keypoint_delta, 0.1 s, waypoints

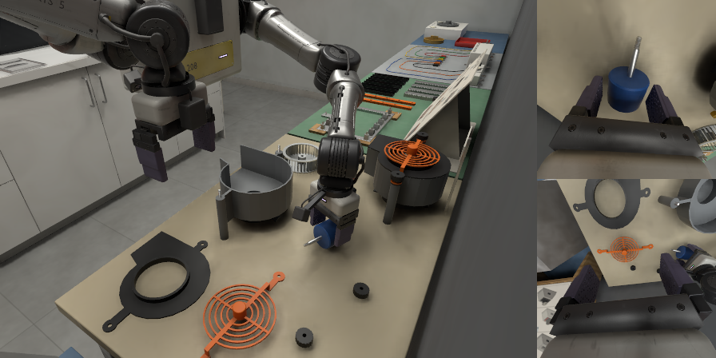R -136 251 457, 0 100 0, 53 0 85, 94. L 127 491 562, 0 100 0, -55 0 84, 68. Base. Camera 535, -1 54 84, 100 1 0

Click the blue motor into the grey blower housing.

R500500500 L500511501503501500499500498 B500500500
